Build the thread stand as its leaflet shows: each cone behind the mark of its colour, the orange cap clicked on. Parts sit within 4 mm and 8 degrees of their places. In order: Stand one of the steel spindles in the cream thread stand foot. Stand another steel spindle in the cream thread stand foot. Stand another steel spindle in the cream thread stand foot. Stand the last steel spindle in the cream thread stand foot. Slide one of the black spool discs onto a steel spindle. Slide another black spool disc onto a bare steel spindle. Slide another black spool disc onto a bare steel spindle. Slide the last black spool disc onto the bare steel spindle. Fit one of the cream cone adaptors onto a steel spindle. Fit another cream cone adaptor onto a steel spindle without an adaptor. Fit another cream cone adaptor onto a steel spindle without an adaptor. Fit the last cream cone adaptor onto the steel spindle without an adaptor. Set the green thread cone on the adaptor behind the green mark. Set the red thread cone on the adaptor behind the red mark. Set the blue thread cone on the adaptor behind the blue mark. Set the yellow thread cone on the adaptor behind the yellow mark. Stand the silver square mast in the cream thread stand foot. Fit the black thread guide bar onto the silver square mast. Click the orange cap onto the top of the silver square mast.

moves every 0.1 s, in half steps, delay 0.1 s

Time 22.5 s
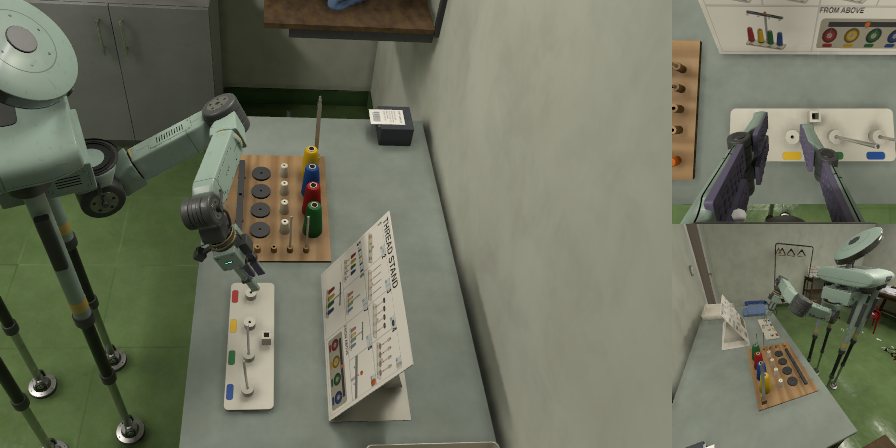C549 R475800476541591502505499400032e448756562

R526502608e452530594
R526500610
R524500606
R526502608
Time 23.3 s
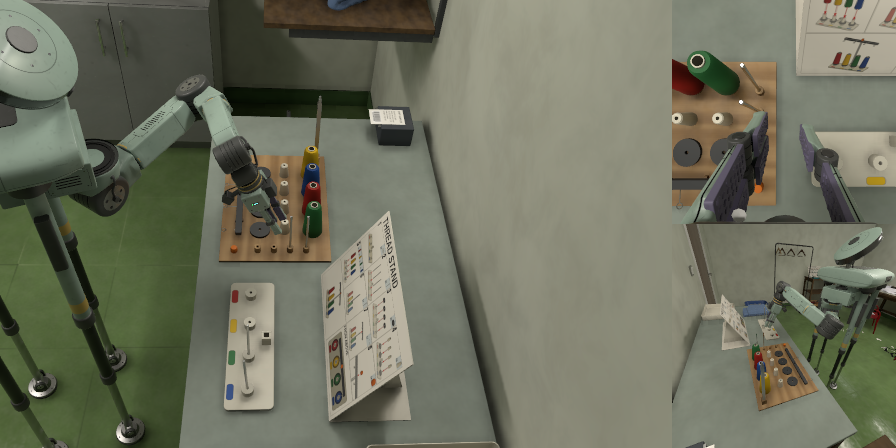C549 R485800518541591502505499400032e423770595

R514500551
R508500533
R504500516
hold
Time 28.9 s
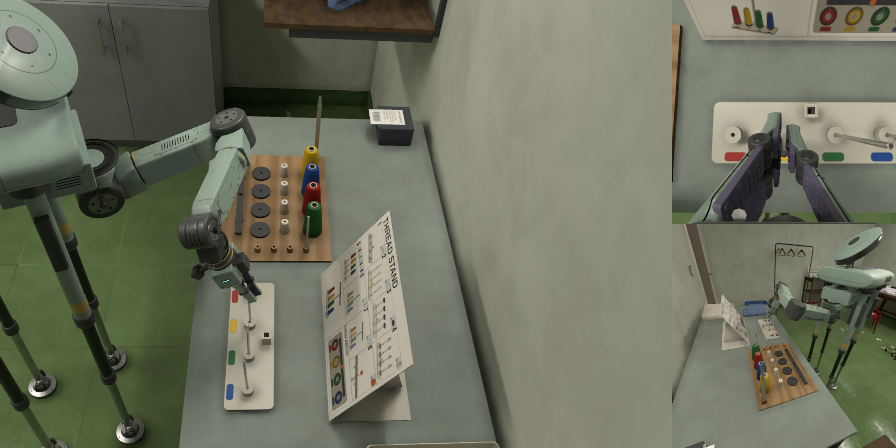C549 R472811464541591502506500400004e454762552

R500516500
R500518500
R500518500
R500516500
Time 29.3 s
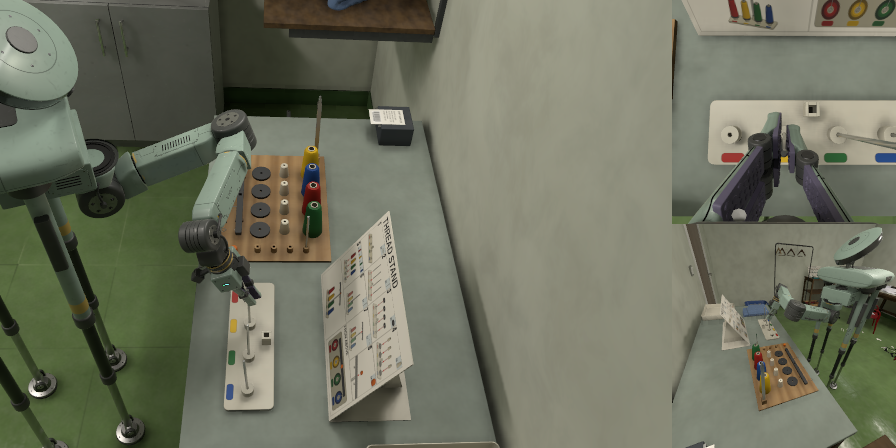C549 R472815464541591502506500400004e455764552

R500510500
hold
hold
R500502500500500500516
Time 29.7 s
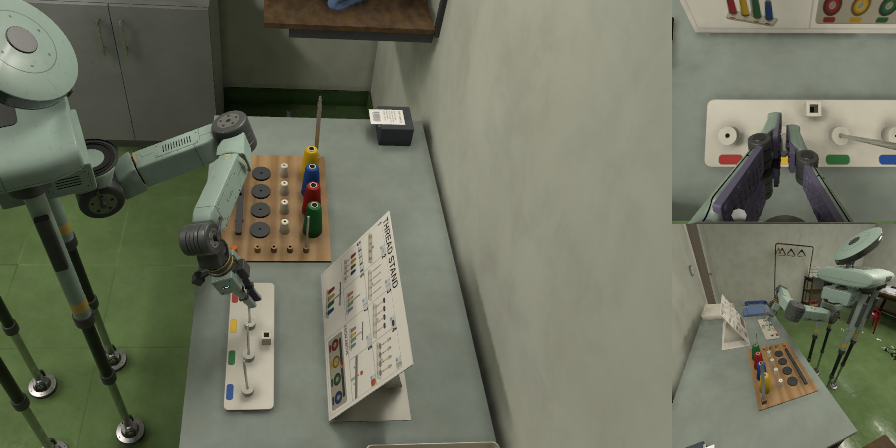C549 R472816464541591502506500400004e455764552

hold
hold
hold
hold
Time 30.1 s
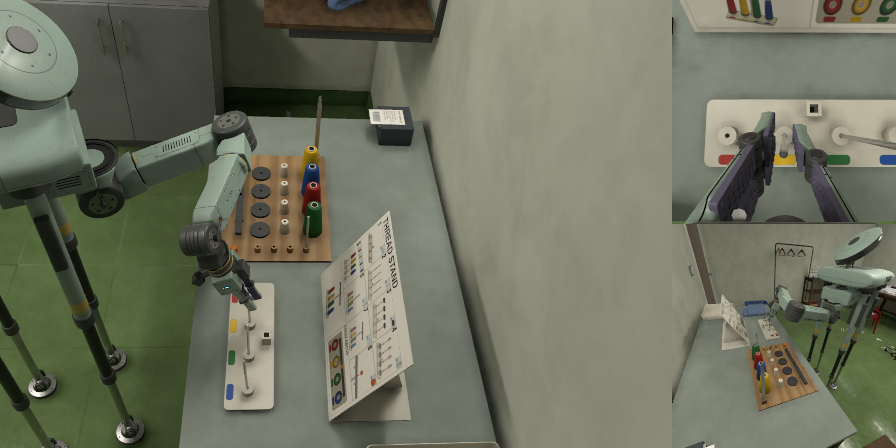C549 R472816464541591502506500400022e455764552

hold
hold
hold
R494484501500500500510
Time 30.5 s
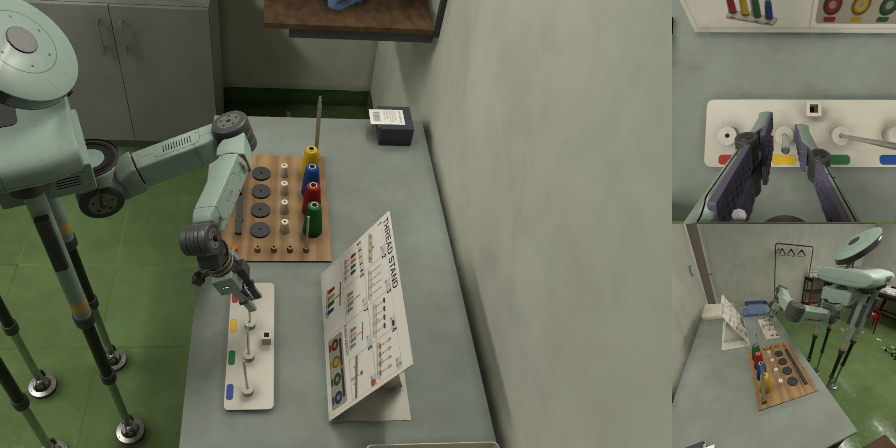C549 R472816464541591502506500400022e455764552

R488464499
R480442500
R476430505
R488438519
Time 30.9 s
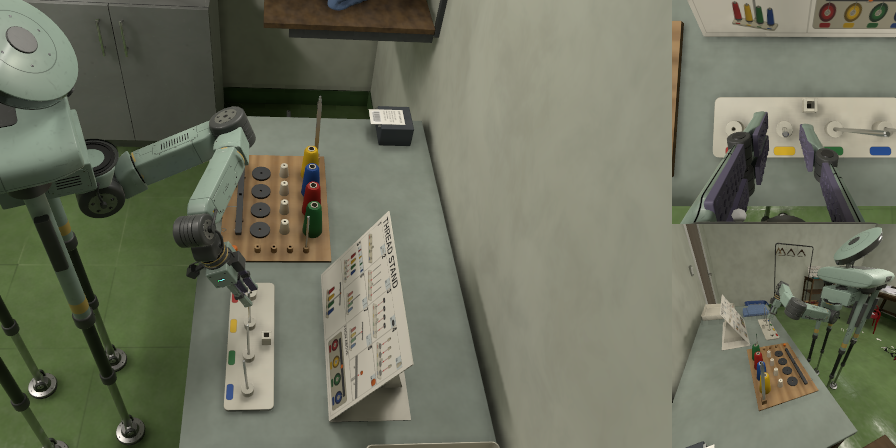C549 R468804464541591502505500400032e453759552

R504454540
R525478566e478514561
R539494582
R548500593
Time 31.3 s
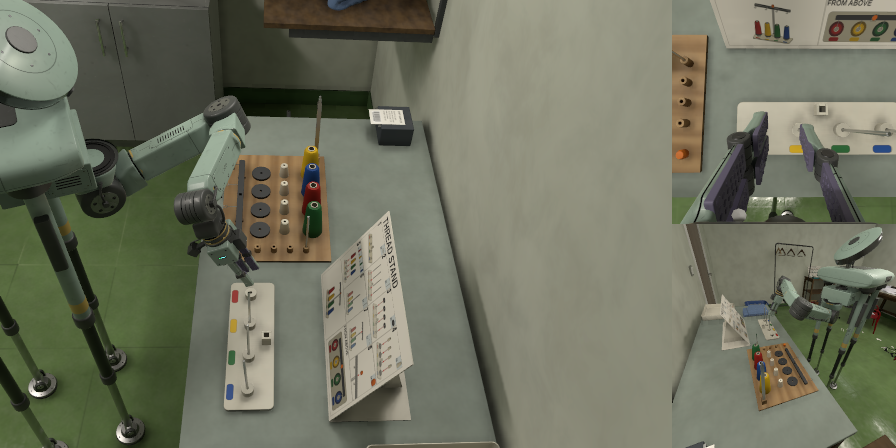C549 R472800476541591502505499400032e449760564

R551500595e449510586
R551502597e438496581
R549500595
R549500595
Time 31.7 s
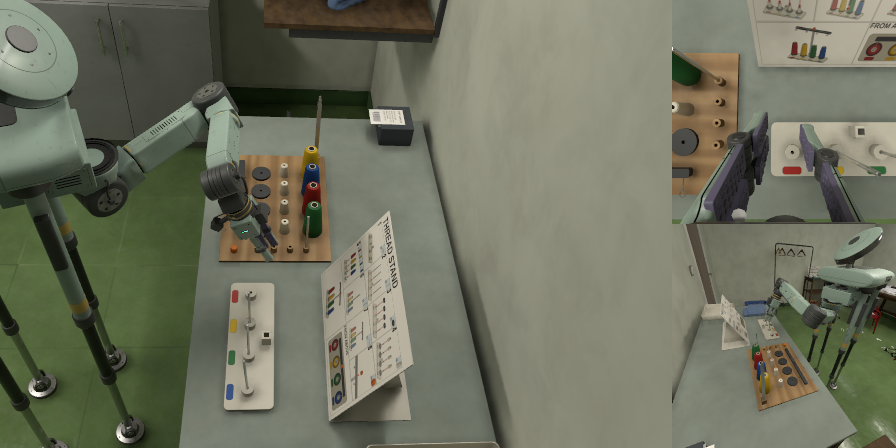C549 R482800496541591502505500400032e437762581

R548502593
R548502591
R548500591
R541500580
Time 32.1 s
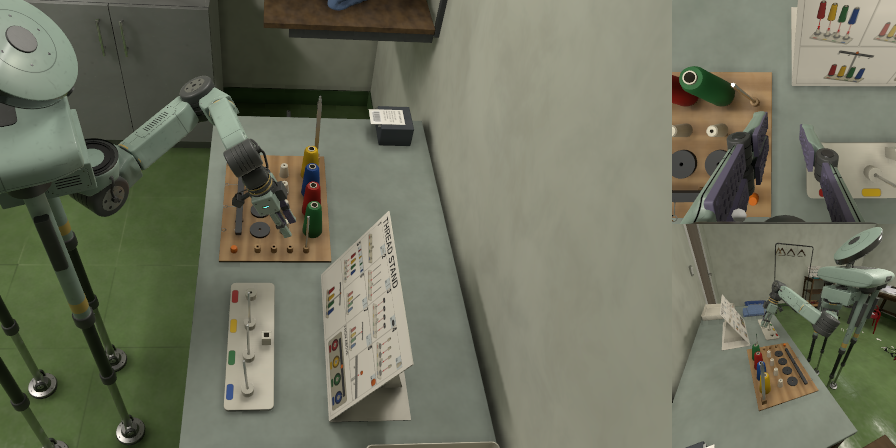C549 R493800515541591502505499400032e428768592

R533502565
R523500546
R515500529
R505500513
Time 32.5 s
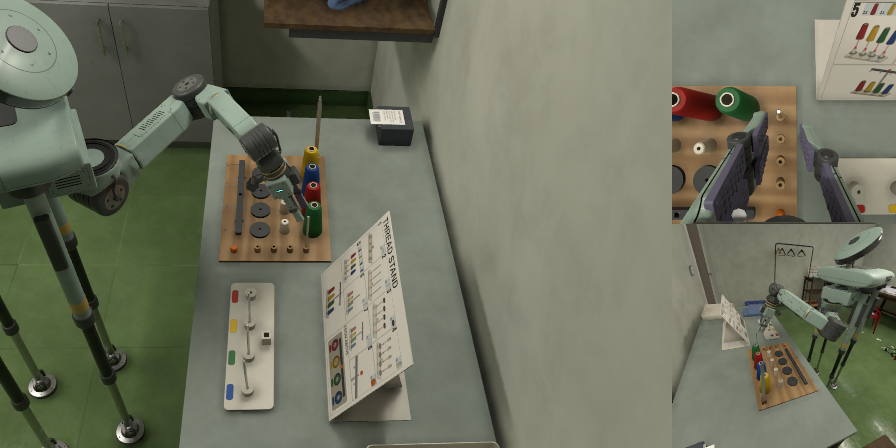C549 R498800526541591502505499400032e423770596

R502500504
hold
hold
R506516499500500500490
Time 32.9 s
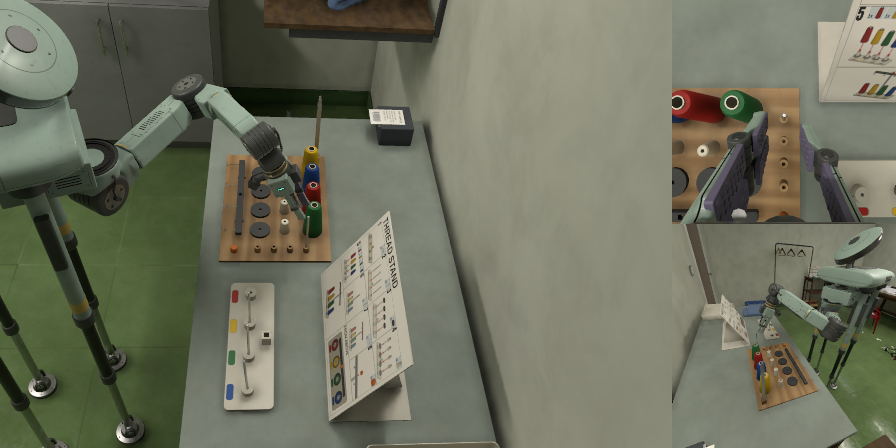C549 R498800526541591502506500400032e423770596

R514532500
R522550502
R526558501
R524556501e512532497
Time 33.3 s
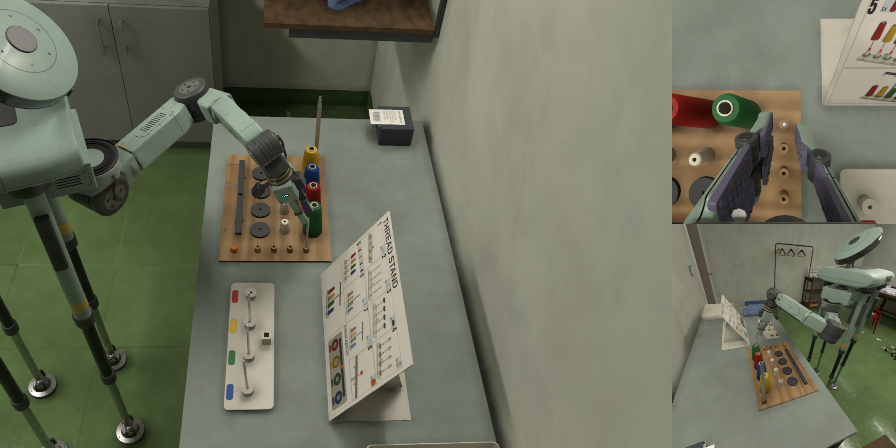C549 R503811527540591502505500400022e425774596

R520544500e510526497
R514530500e508520497
R508518501
hold
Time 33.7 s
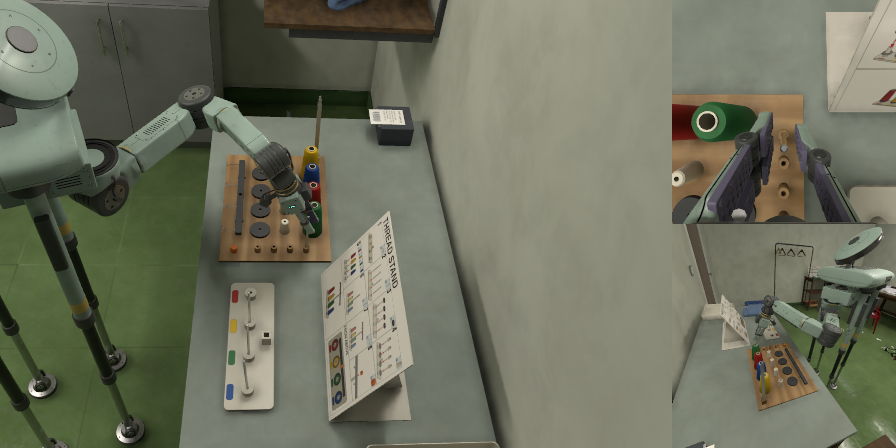C549 R506816527541591502505500400022e426779595

hold
hold
R500500500500500500478
R500500500
hold
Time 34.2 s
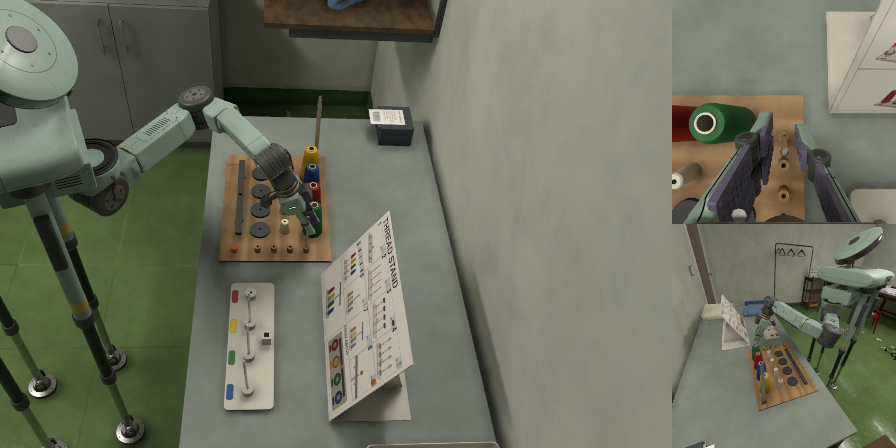C549 R506817527541591502505500400019e426779595

hold
hold
hold
hold
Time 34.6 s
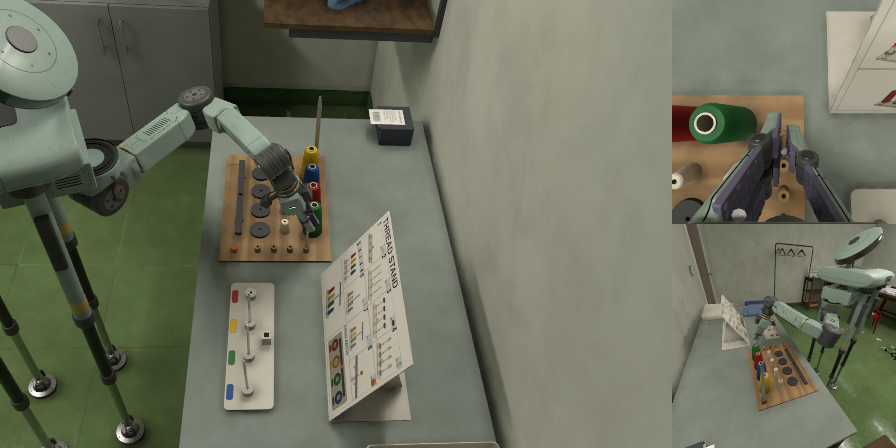C549 R506817527541591502505500400005e426779595

hold
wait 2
R500484500
R498468498
R495456494
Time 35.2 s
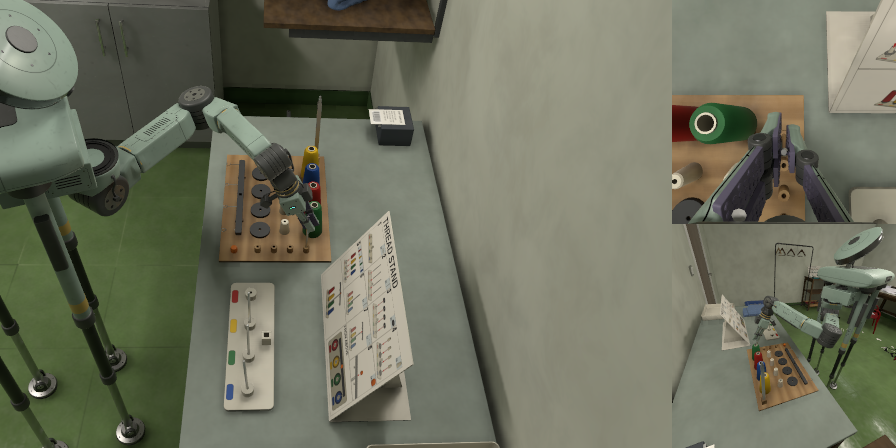C549 R506815527541591502505500400004e426777595

R489456487
R472468469
R456486448
R442496430
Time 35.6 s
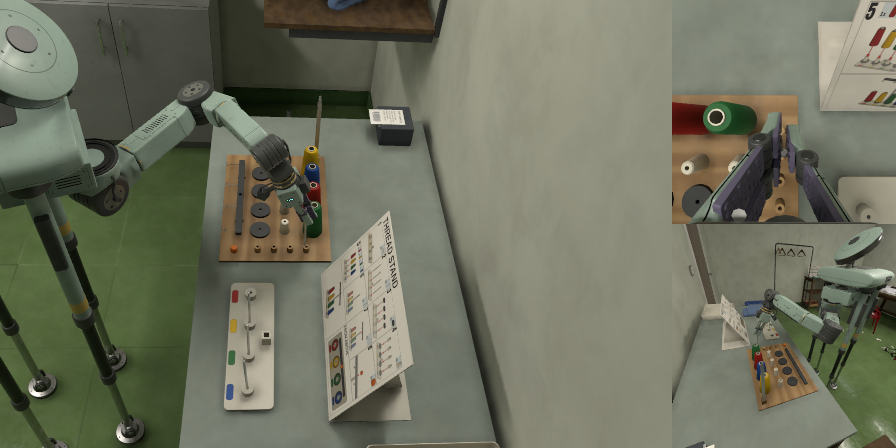C549 R500807521541591502505500400004e427773593

R435500423e527484473
R433504419e533486468
R433504421500500502500e536482462
R431504419e538478458
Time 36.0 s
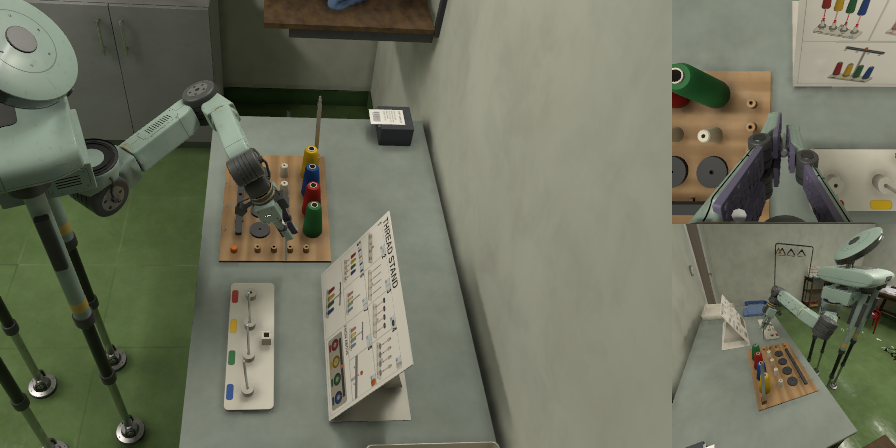C549 R486807504541591502506500400004e434769587

R433502423e539478452
R442502432
R454502445
R468502461
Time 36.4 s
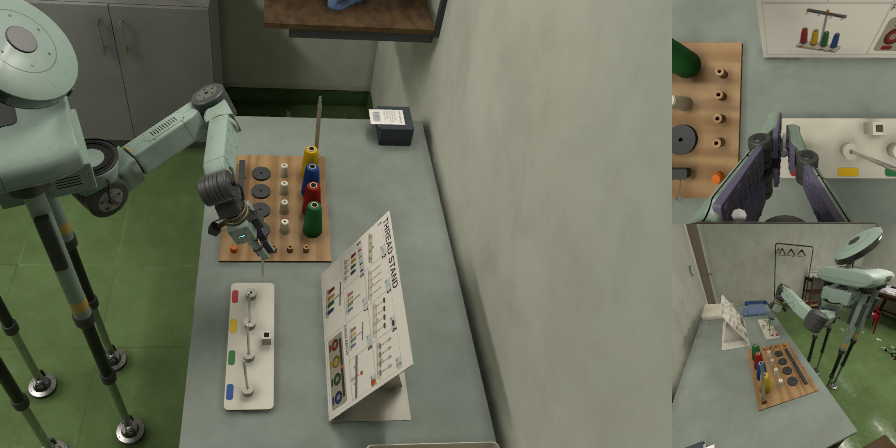C549 R475808491541591503506500400004e441764577

R481500476
R491500489
hold
hold
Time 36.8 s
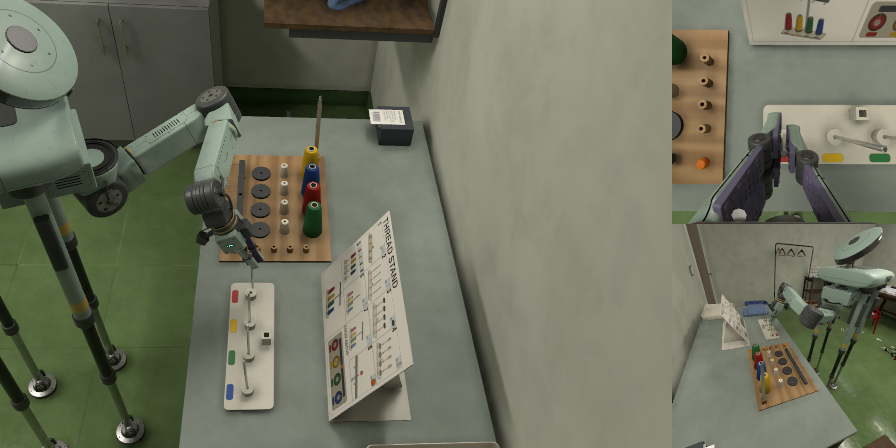C549 R471808487540591502506500400004e442763575

hold
R498508498
R493514495
R494516497
